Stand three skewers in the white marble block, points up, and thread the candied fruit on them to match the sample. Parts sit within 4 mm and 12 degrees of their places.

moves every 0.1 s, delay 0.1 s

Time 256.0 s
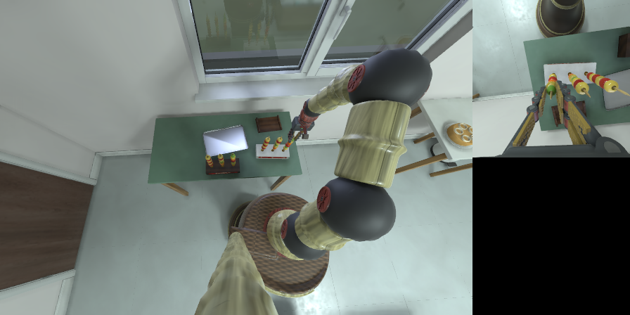C569 R586717365500600499400500503025e572559310

hold
hold
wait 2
R501496499
R500493498501499500500
R499486498
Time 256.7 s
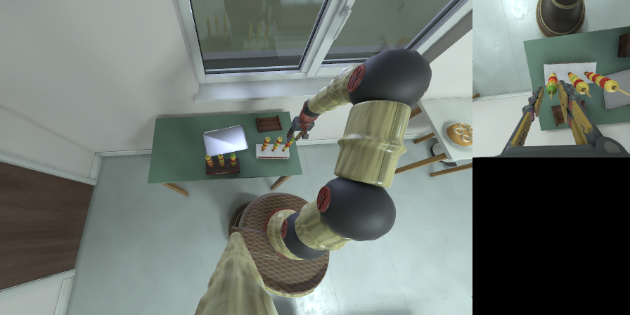C569 R587717366500600499400500503034e572559310

R498482498
R496484499
R493491499
R493496499
hold
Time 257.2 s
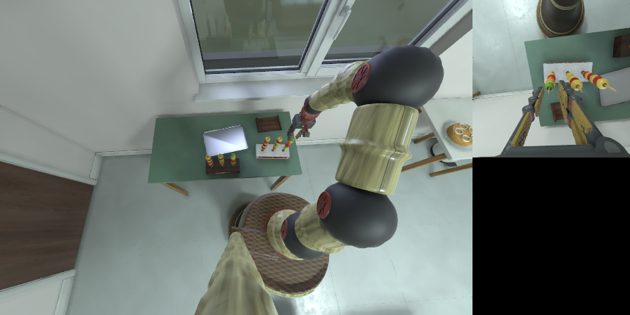C569 R585711366500600500400500502034e570555307

hold
hold
hold
hold
hold
R500499499
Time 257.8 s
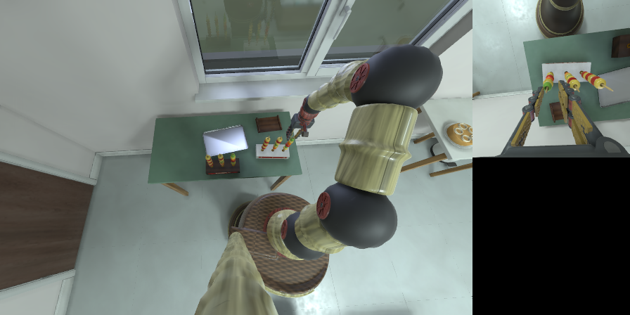C569 R584710366500600500400500502034e569555306

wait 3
R499498499
R497498499
R495498499
R494499499
R494499500
R494498500
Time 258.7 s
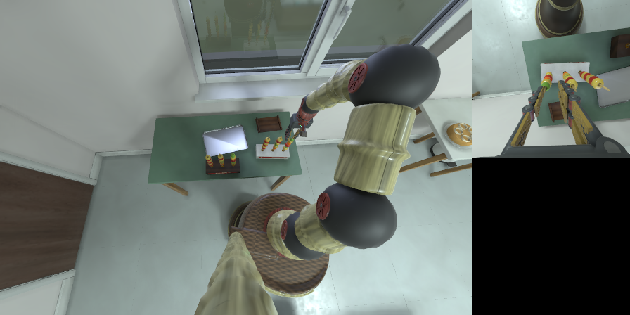C569 R582710366500600500400500502034e568555306

R495498500
R497498499
R499499499
hold
hold
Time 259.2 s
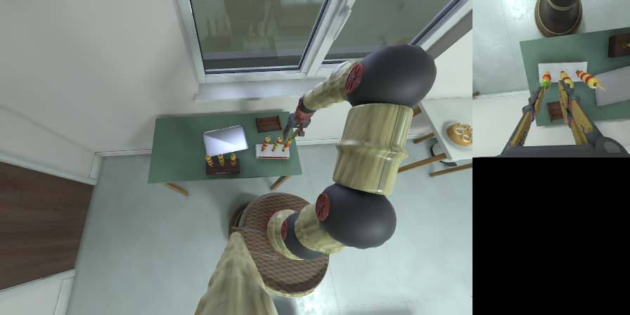C569 R580710366500600500400500502034e567555307

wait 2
R501498498
R502495498
R503490499
R505480499
R505472499500501500500
R500469498
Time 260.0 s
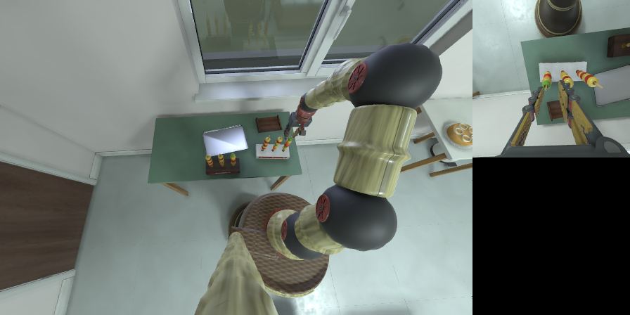C569 R581707366500600500400500502034e567553304

R492472498500502500500
R481480498500503500500
R473490499499503500500
R471504498499503500500
R474515499500503500500
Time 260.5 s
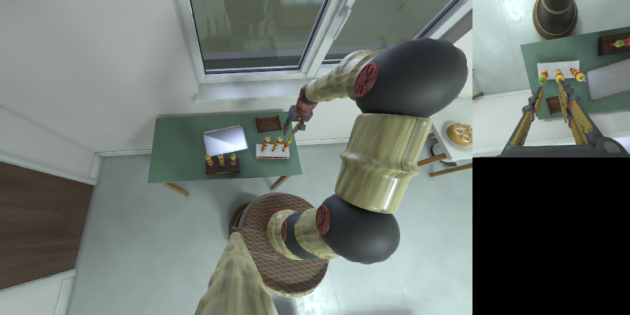C569 R574696366500600500400500506034e563547298

R483524498500502501500
R491528499500501501500
R498525498
R500519499
R501510498
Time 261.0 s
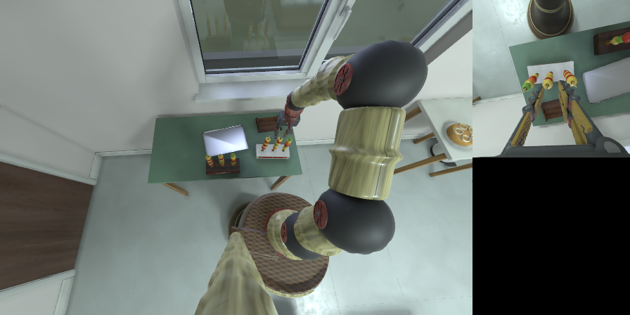C569 R567707366500600499400500510034e560553305

R501504498
hold
hold
hold
hold
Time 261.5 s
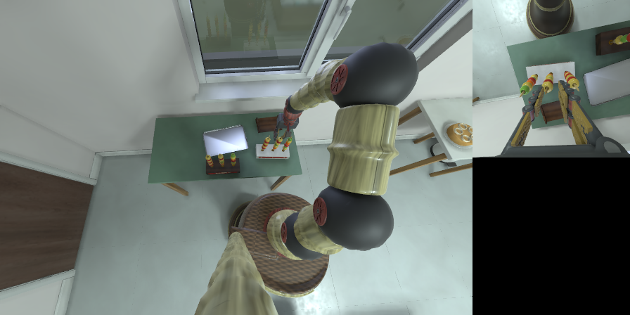C569 R567711366500600500400500509034e560555307

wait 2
R499498499
R498499499
R496499500
R495499500
R494498500
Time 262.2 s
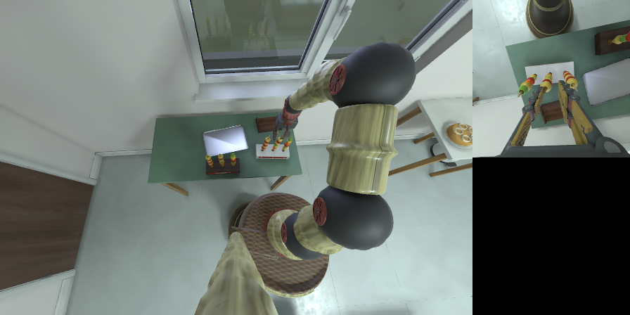C569 R565711366500600500400500509034e560555307

R495498499
R496498499
R498498499
hold
R500498499
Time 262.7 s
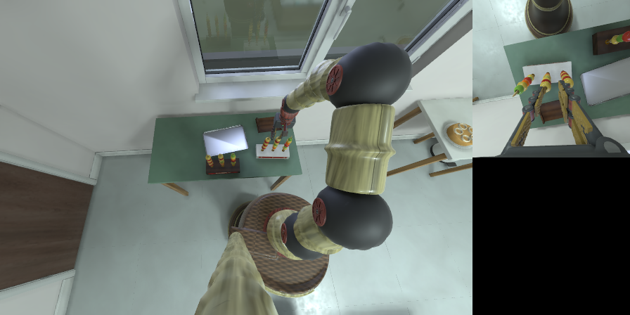C569 R563711366500600500400500509034e559555307

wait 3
R502498498
R503496498
R503491499
R505480499
R505471498
R500468498
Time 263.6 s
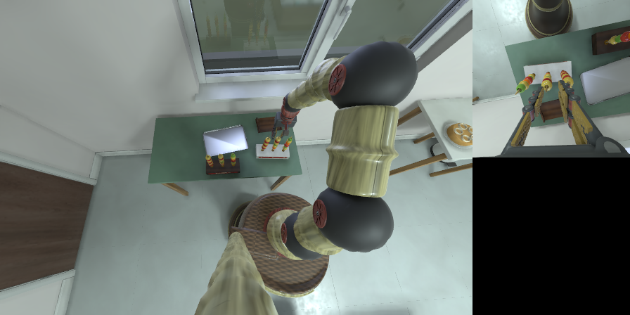C569 R564707366500600500400500509034e559553305

R492472497500499500500
R482480500500498500500
R474490500500498500500
R471503500500498500500
R474513499
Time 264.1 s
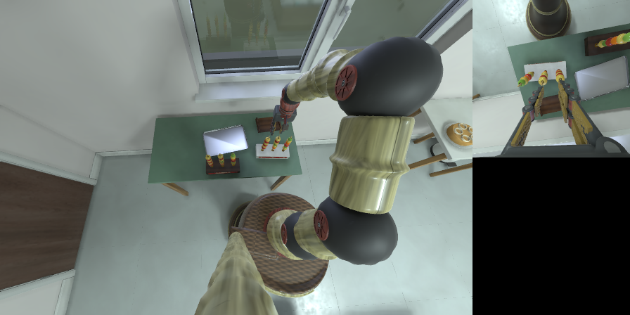C569 R558696367500600500400500507034e555547298

R483524499500498501500
R492528499500499501500
R498526498
R500518498
R500510498
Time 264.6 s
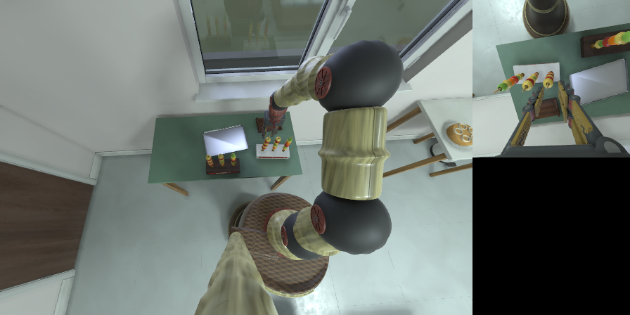C569 R550707367500600500400500505034e552553305

R500504498
hold
hold
hold
hold
hold
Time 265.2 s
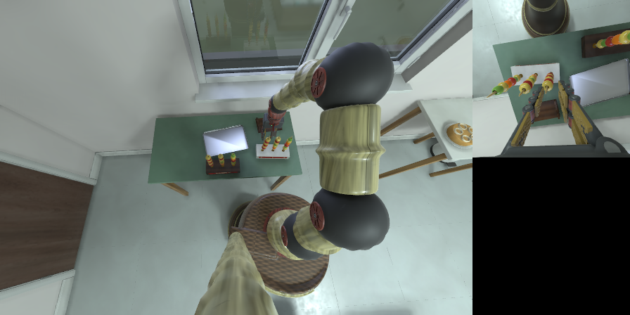C569 R550711366500600500400500505034e552554307

hold
R500498499
R498498500
R496498500
R494499500
R494499500
R495498500
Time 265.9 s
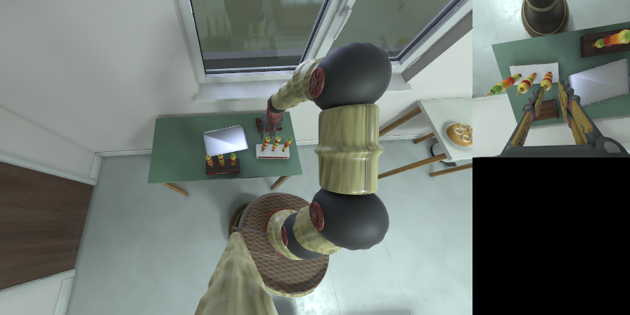C569 R548711367500600500400500506034e551555307

R496498499
R498498499
R499498499
R500498499
hold
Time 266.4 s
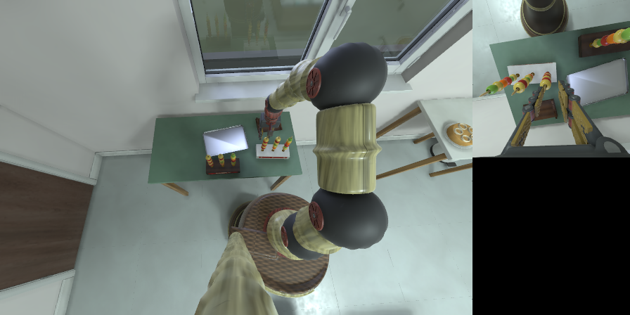C569 R546710367500600500400500505034e550555307

hold
hold
R502499499
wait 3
R501495498
R502491498
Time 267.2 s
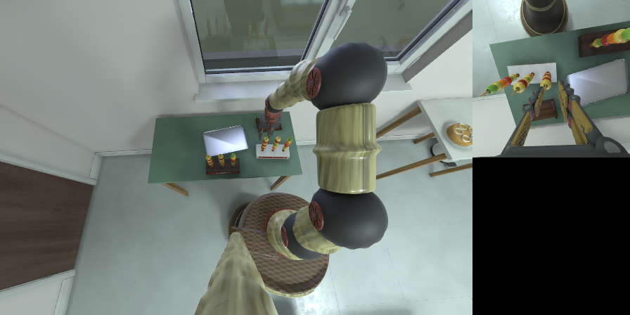C569 R546711367500600500400500505034e550555307

R505482498
R508474498
R513463499500499500500
R519457499500499500540
R526457499500499500540
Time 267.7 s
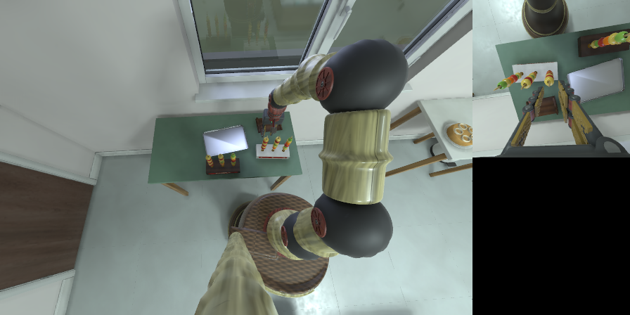C569 R549701367500600500400500505034e552549301

R532463499499499500540
R533473500499499500540
R530481500499499500538
R523488499500499499500
R516491499
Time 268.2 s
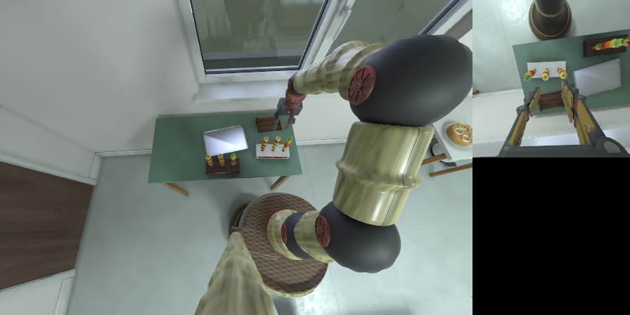C569 R563685367499600500400499503053e558542292

R510495498
R506497499
R503498499
hold
hold
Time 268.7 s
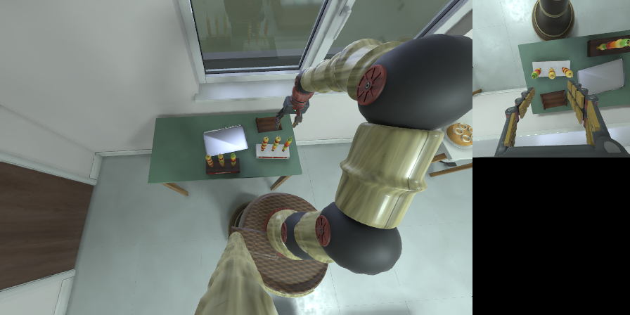C569 R567683367500600500400500503076e559541291

hold
hold
hold
hold
hold
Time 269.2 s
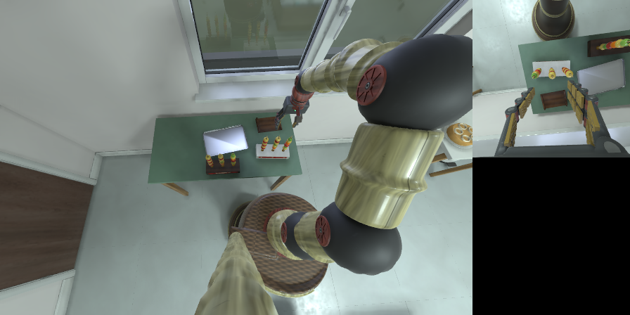C569 R567683367500600500400500503076e559541291

hold
hold
hold
hold
hold
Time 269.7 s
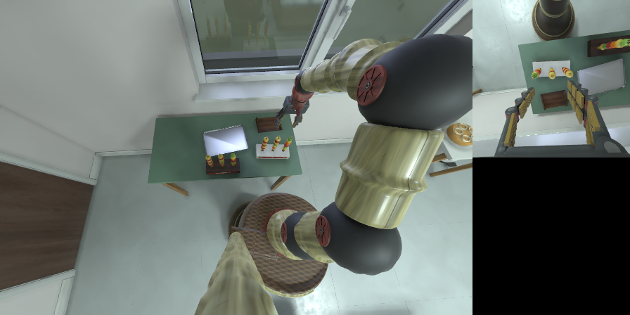C569 R567683367500600500400500503076e559541291

done
